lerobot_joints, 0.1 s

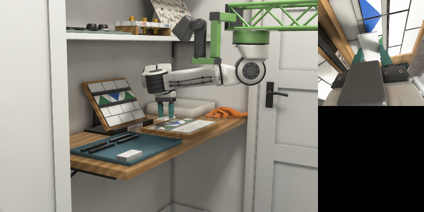R joints -28 80 84 85 -82 -98 30, 819 -137 76, -7 3 -100, -100 -8 6, 48. Torso joints 395. Base. Camera -282 1457 438, 58 -80 -16, -81 -58 1
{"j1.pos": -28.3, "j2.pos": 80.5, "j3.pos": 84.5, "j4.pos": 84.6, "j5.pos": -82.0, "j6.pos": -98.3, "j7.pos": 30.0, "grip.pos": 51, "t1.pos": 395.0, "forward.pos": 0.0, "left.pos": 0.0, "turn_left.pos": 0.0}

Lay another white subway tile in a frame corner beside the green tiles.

{"j1.pos": -19.8, "j2.pos": 80.7, "j3.pos": 83.3, "j4.pos": 76.4, "j5.pos": -81.4, "j6.pos": -97.7, "j7.pos": 29.9, "grip.pos": 41, "t1.pos": 395.0, "forward.pos": 0.0, "left.pos": -0.1, "turn_left.pos": 0.0}
